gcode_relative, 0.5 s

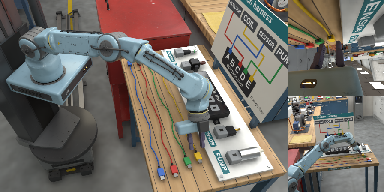R 827 -212 39, 31 -48 -82, 84 54 0, 28. Base. Camera 785 -686 744, -22 64 -73, 95 33 1

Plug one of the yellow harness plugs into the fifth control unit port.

G91 G1 X4.2 Y-14.4 Z-21.1 A0.0 B0.1 C0.4 S28.4
